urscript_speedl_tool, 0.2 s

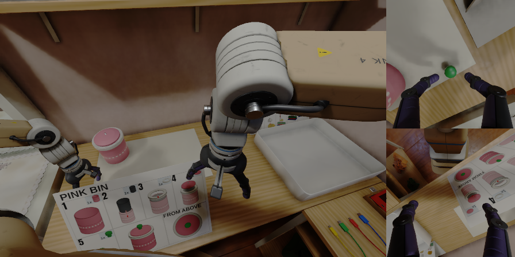R 60 376 179, 0 100 0, -95 0 32, 126, tips 0 -74 146, 0 74 147. L -417 620 291, 0 100 -1, -24 -1 -97, 51, tips 0 36 146, 0 -31 147. Base. Camera 679, 0 70 71, 100 0 0

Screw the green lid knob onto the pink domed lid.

speedl(in_tool([0.000, 0.000, 0.000, 0.00, 0.00, 0.00]), a=5) # right
rq_move(0) # right
set_thumb([0.000, 0.000, 0.000]) # right
set_index([0.000, 0.000, 0.000]) # right
speedl(in_tool([-0.002, -0.001, 0.048, 0.00, 0.00, 0.00]), a=5) # left
rq_move(172) # left
set_thumb([0.000, -0.016, -0.002]) # left
set_index([0.000, 0.020, -0.005]) # left
set_base([0.000, 0.000, 0.00])
